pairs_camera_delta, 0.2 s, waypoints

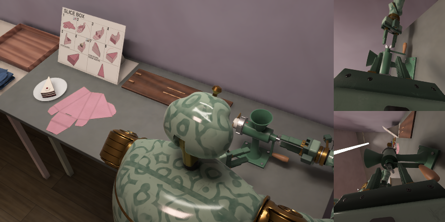R 430 112 1371, -85 -33 42, 21 51 83, 46. L 275 156 1312, 92 -23 33, -2 79 61, 36. Base. Camera 2119, -9 -68 -72

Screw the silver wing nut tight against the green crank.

R: position x=+27 y=+11 z=-13 rotation rx=-0.1 ry=+0.0 rz=+0.0 | L: position x=+0 y=+0 z=+0
